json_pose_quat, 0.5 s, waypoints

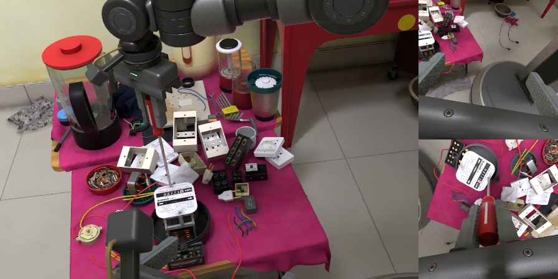R 458 -375 288, 0 0 -100, 74 -67 0, 20. L 369 45 428, -45 -74 -49, -87 50 5, 110. Camera 371 296 808, -1 -75 -66, -99 8 -9
{"right": {"position": [0.458, -0.375, 0.288], "rotation": [0.001, 0.913, 0.408, 0.000], "gripper": 0.020}, "left": {"position": [0.369, 0.045, 0.428], "rotation": [0.446, 0.444, -0.741, 0.234], "gripper": 0.110}}

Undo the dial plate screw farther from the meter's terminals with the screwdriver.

{"right": {"position": [0.452, -0.375, 0.288], "rotation": [0.000, 0.534, 0.845, 0.000], "gripper": 0.000}}
